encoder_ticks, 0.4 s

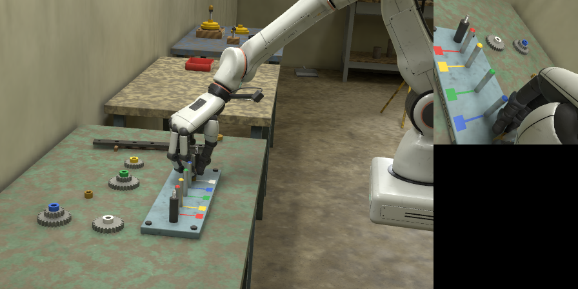R joints -5 21 111 45 34 -93, 633 153 50, 0 0 -100, 70 71 0, 8, tips 22 49 176, 33 76 176, 9 82 178, -14 61 80, -31 59 73. Torso joints 497. Base. Camera 272 1616 628, 19 -93 -32, -97 -22 5
1993,2284,3310,2561,2434,988,8,22,49,176,33,76,176,9,82,178,-14,61,80,-31,59,73,497,0,0,2048

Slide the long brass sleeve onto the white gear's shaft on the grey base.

1993,2284,3309,2559,2436,991,7,22,49,176,33,76,176,9,83,178,-14,61,80,-30,59,73,497,0,0,2048
